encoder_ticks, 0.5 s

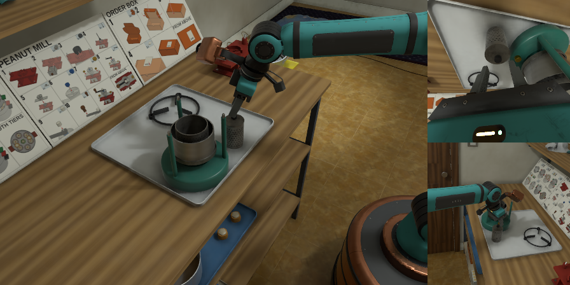R joints -13 0 97 0 62 0, 720 147 141, 34 8 -94, -22 98 0, 44. Camera 411 921 751, 33 -67 -67, -91 -41 -4
1905,2047,3152,2048,2756,2049,44

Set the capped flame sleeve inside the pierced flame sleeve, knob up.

1903,2048,3164,2046,2744,2051,44
